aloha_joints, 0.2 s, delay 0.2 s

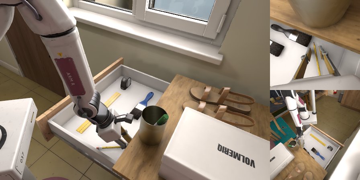R joints 3 37 134 10 -21 -3, 514 -44 22, 49 -9 -86, -17 -98 0, 32. Camera 398 -390 626, 24 72 -65, 96 -26 7
[0.055, 0.643, 2.341, 0.168, -0.370, -0.052, 0.22]

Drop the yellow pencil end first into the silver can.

[0.056, 0.648, 2.338, 0.164, -0.368, -0.049, 0.00]
